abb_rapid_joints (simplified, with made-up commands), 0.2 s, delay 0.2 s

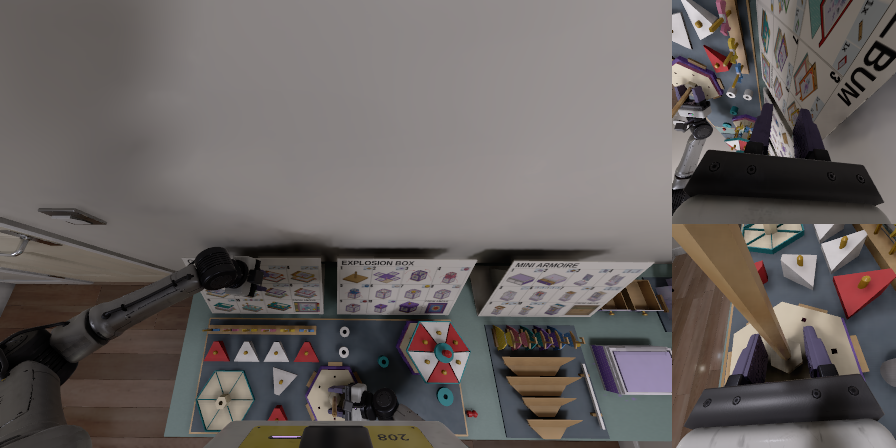R joints -26 20 -53 74 109 -27 42, -18 6 63, 0 89 -46, 100 0 0, 46. L joints 21 56 -60 121 56 -67 -40, 319 217 280, -3 -30 -95, 100 -9 0, 28. Torso joints 701. Base. Head 0 69. Camera 216 0 995, 36 0 -93, 0 -100 0
T_ROB_R: MoveAbsJ [-25.9,19.7,-52.8,74.5,109.1,-26.9,42.0], v10, fine, tool0;
T_ROB_R: g_MoveTo 46.2;
T_ROB_L: MoveAbsJ [20.8,55.6,-59.9,120.6,56.0,-67.5,-39.8], v10, fine, tool0;
T_ROB_L: g_MoveTo 28.3;
Set_torso [701.5];
Set_base [0.0,0.0,0.0];
Set_head [0.1,68.7];

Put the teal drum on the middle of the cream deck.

T_ROB_R: MoveAbsJ [-26.1,20.5,-53.0,75.5,108.9,-26.7,42.5], v20, fine, tool0;
T_ROB_R: g_MoveTo 51.7;
Set_base [0.0,-0.2,0.0];
